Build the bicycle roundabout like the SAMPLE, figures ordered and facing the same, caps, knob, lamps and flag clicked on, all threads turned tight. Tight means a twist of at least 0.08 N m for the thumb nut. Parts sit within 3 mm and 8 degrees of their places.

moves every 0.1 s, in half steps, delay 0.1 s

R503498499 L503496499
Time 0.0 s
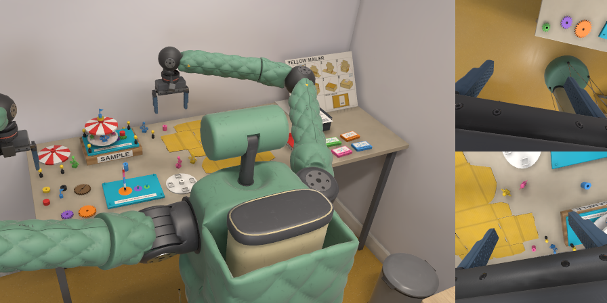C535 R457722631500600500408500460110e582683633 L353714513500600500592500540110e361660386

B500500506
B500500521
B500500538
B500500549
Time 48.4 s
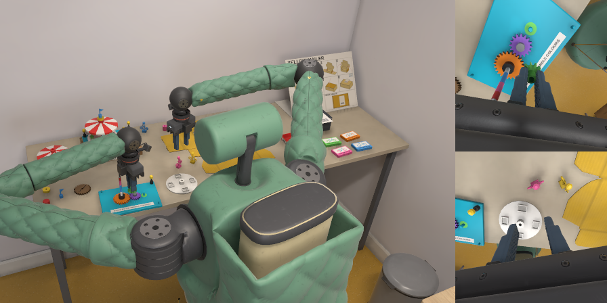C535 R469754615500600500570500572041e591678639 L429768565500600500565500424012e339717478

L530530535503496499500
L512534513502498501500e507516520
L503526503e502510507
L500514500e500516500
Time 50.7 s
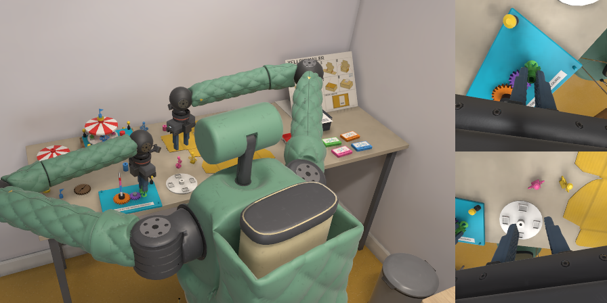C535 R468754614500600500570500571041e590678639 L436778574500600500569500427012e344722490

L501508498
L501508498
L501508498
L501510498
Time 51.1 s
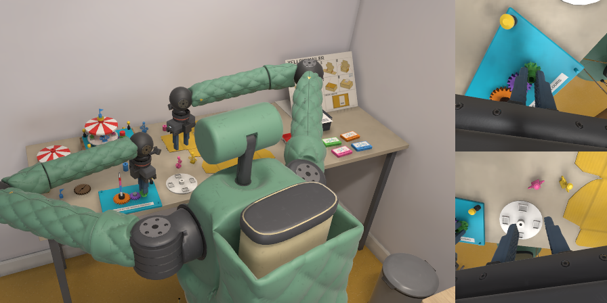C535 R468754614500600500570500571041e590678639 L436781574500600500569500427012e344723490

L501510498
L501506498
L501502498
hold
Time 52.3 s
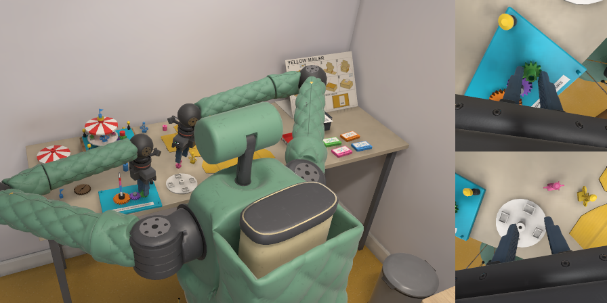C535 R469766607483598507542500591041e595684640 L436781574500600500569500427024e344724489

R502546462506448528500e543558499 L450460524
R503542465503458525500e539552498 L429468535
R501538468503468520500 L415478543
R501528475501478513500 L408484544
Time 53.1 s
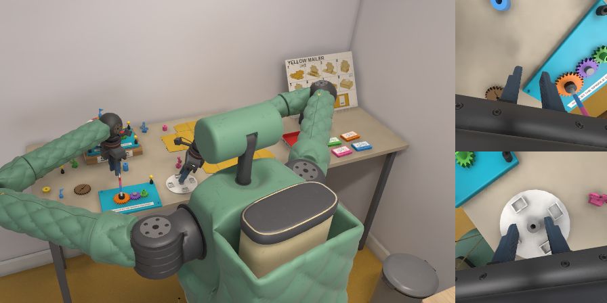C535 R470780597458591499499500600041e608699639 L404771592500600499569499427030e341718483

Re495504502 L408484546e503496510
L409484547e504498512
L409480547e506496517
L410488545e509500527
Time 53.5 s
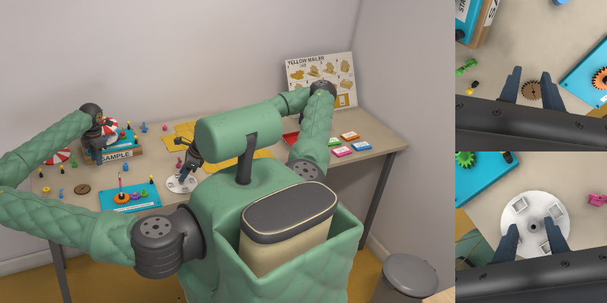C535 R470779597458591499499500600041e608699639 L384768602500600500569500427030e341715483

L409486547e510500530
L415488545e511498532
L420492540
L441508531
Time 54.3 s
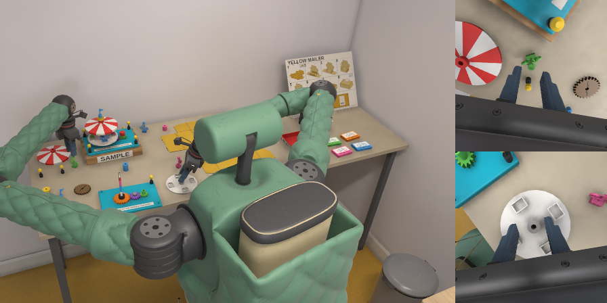C535 R470780597458591499499500600041e608699639 L356771616500600500569500427030e343716490

hold
L501498498
hold
R501500498
R500506500
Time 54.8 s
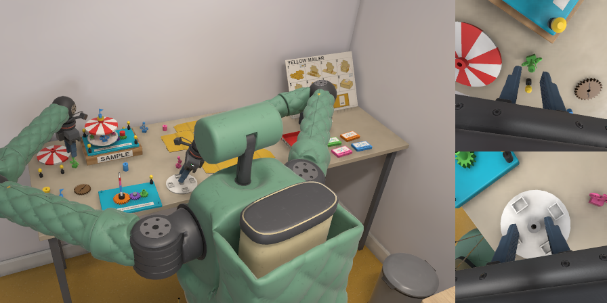C535 R470780597458591499499500600041e608699639 L357772616500600500569500427030e343717490

R502514501
R502520501
R500522500
R501516498
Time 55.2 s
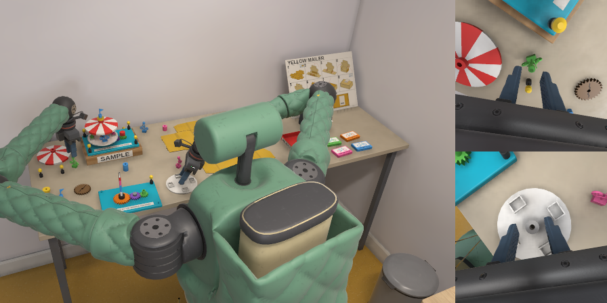C535 R470783597458591499499500600041e608701639 L357772617500600500569500427030e343717490

R501508498
R501502498
hold
hold
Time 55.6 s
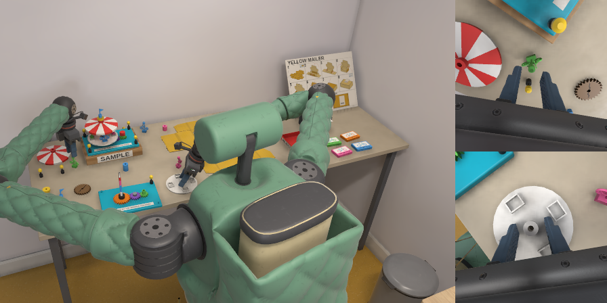C535 R470786597458591499499500600041e607703639 L357772617500600500569500427030e343717490

R501498498500500500460
hold
hold
hold
hold
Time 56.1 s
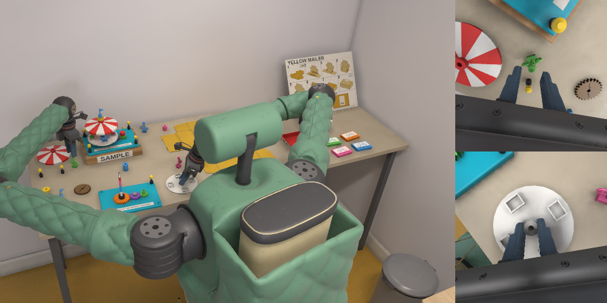C535 R470786597458591499499500600020e607703639 L357772617500600500569500427030e343717490

hold
R501490498
R501476498e496488500
R495454496e489474500
R488428491e489464500
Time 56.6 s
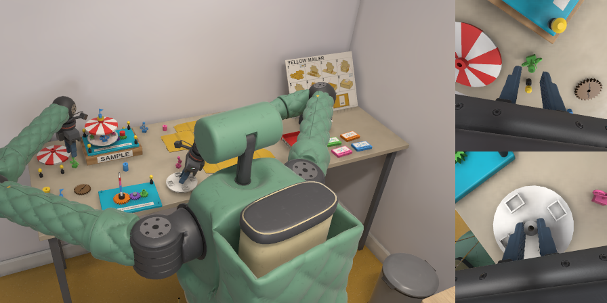C535 R470782598458591499499500600020e608702639 L357772617500600500569500427030e343717490

R477414483e473458503
R461408474500502500500e450456507 L501496498501500498500
R444412468e432450510
R434426460500502500500e413454510
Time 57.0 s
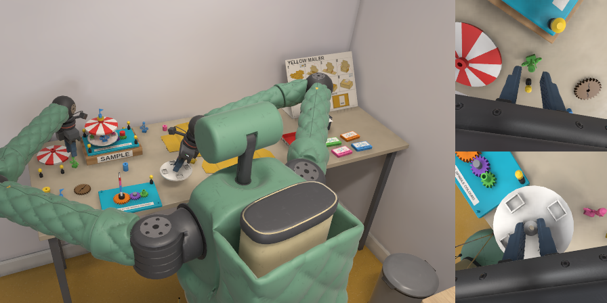C535 R463764594458591500500500600020e603692639 L357771617501600500569500427030e343716490

R425434456e398460508
R420446452502502501500e390466507
R417452449e385470503
R413456448499502502500e382472496
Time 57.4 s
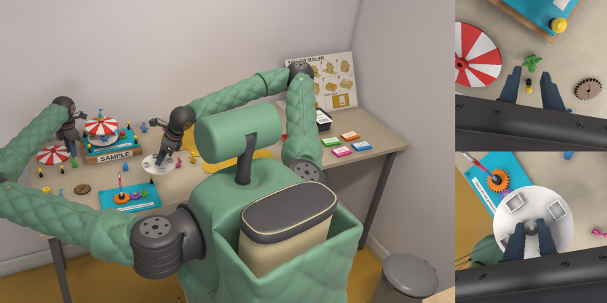C535 R446752584458591501501500600020e583681641 L357772617501600500569500427030e343717490

R414460450499504502500e388474492
R412460449e387476487
R418464452e398484487
R425472454e404488483
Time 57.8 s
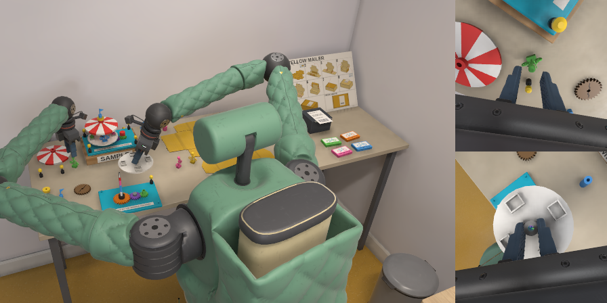C535 R427744574458591501503500600020e558673639 L356772616501600500569500427030e343717490

R443490463
R464512476500502500500
R483524489
R495524496
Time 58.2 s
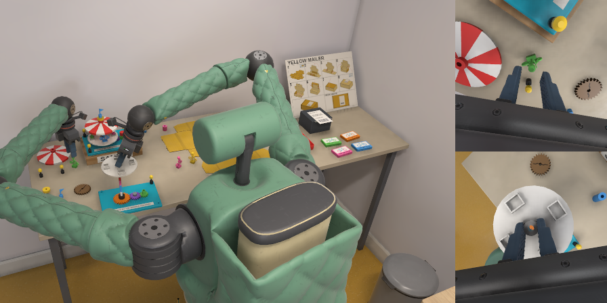C535 R416744567458591502504500600020e542671635 L356772616501600500569500427030e343717490

R503514499
R504504500
R503500499
hold
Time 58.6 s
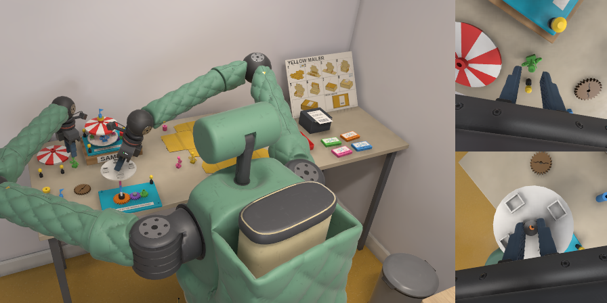C535 R415747567458591502504500600020e540673636 L356772616501600500569500427030e343717490

R503498499
L503498499
hold
hold
hold
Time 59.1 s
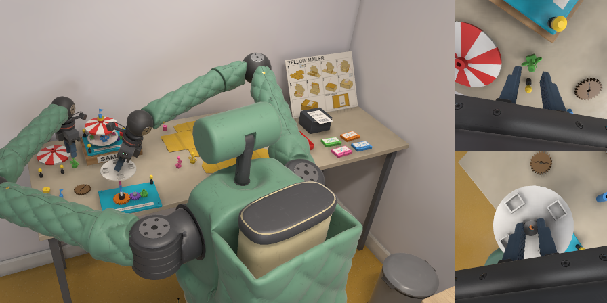C535 R415747567458591502504500600020e540673636 L356772616501600500569500427030e343717490

R506496500
hold
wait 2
R503498499
R501502498
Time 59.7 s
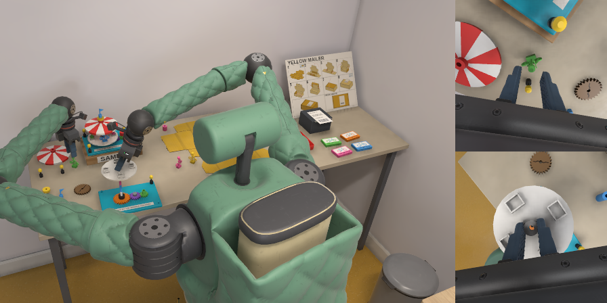C535 R416747567458591502504500600020e540673636 L356772616501600500569500427030e343717490

R501506498
R501508498
R503508499
R503508499
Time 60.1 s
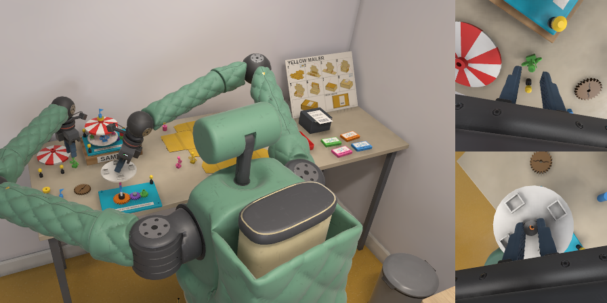C535 R415749567458591502504500600020e540674636 L356772616501600500569500427030e343717490

R503508499
R503508499
R503508499
R503508499
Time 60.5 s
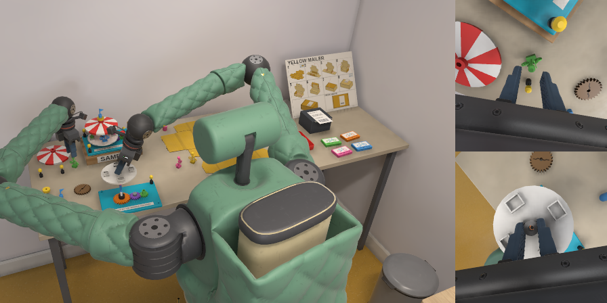C535 R415751567458591502504500600020e539676636 L356772616501600500569500427030e343717490

R504508500e497512503
R504508500e499512504
R503506499e497514503
R501508498e498516506
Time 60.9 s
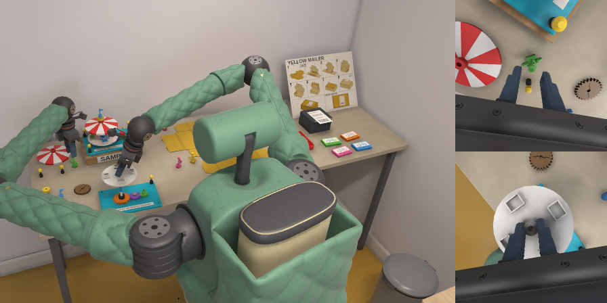C535 R415754567458591502504500600020e539677637 L356772616501600500569500427030e343717490

R503508499e495514502
R503508499
R503506499
hold
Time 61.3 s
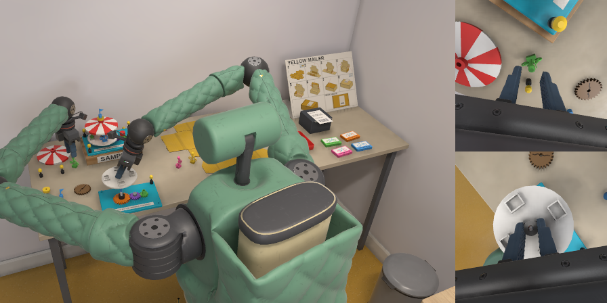C535 R415756567458591502504500600020e538678637 L356772616501600500569500427030e343717490

hold
hold
R503508499 L504504500
R503522499 L506514502499500502500
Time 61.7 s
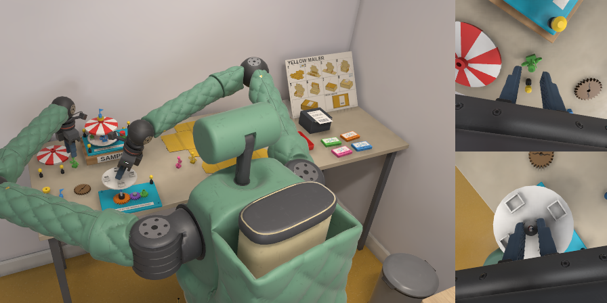C535 R415757567458591502504500600020e538678637 L356772616501600500569500427030e343717490

R503538499 L506520502
R503548499 L504520501
R503552499e489540507 L503514499
R503552499e491538507 L504506500500500500470
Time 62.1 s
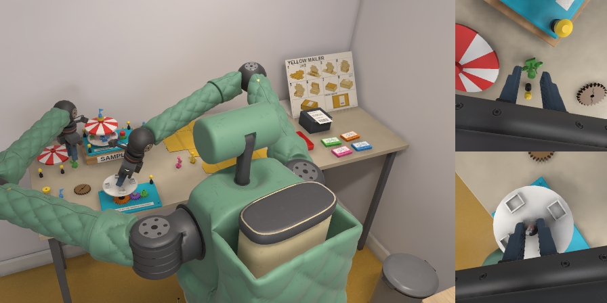C535 R415767567458591502504500600020e537684638 L357777617500600500569500427030e344719490

R503544499e492536505
R503536499e490532503
R503524499e493522502 L503496499
R503514499499498502512 Le506502513
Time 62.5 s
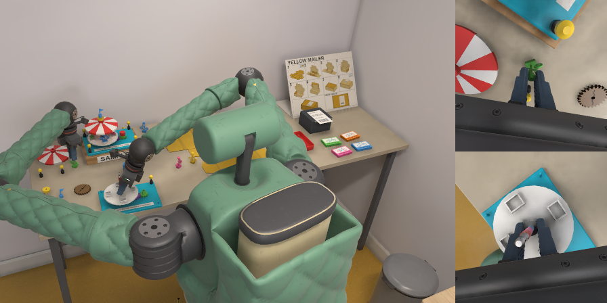C535 R415775567458591502504500600020e535690638 L357778617500600500569500427011e344719491

hold
R504498500500500500500
hold
L502494501
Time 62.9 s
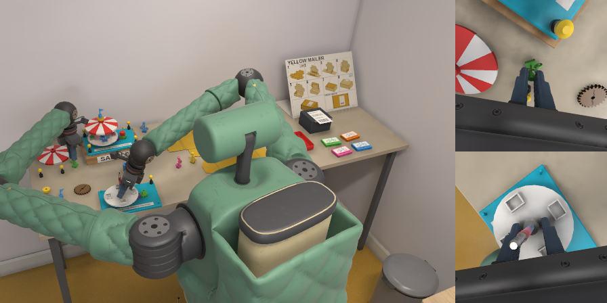C535 R415778567458591501503500600032e534691639 L357778617500600500569500427010e344719490

L502482501
R503494499 L505470498
R507484498 L513454488502504501500
R515470499 L523446474504510501500
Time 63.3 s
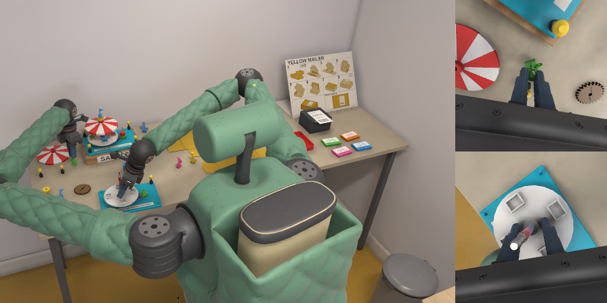C535 R415778567458591501503500600032e534690638 L357775617500600500569500427010e344718490

R524450498 L540454451504520501500e488486470
R530434499 L558466432506528502500e484492453
R524426505501498498500 L565472424508534501500e483502444
R512426519501494498500 L568478421508540501500
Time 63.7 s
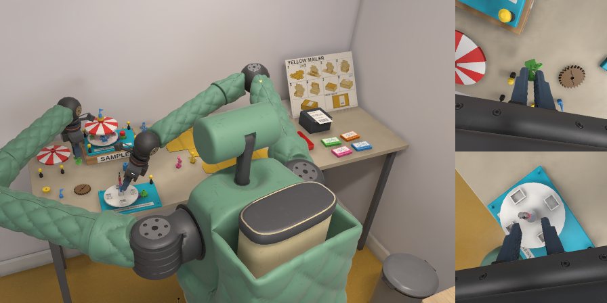C535 R420766567458591501503500600032e540685639 L367765605499600505555505417010e340714481

R503444548500490496500 L570484422507544498500
R501458582498488493500 L573482421507546498500e487506439
R500478607500484489500 L573482421510546497500
R500496618502482490500 L573480421510546497500
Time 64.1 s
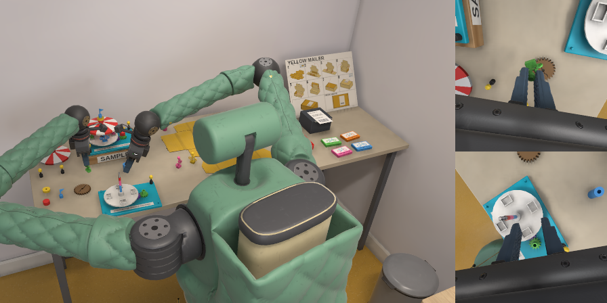C535 R421755580462592498495500600032e549679639 L382761588501599512525511404010e336714466

R498506619502478488500e522528509 L571482420508544497500e493504444
R498508623502476488500e512526507 L571480420508540497500e492500448
R499510626503476486500 L568486423506534496500e496502454
R502510625505474487500 L562496434504528495500
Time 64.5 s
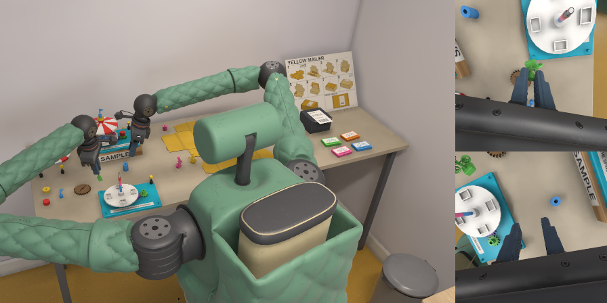C535 R420756603470595494481500598032e556683641 L395758573507598516498517401010e335714452

R501510622505474487500 L546514453501520496500
R498510623505474487500e471520502 L526528471501512498500
R498512628508474486500 L513530488
R498510623509474486500 L506522496
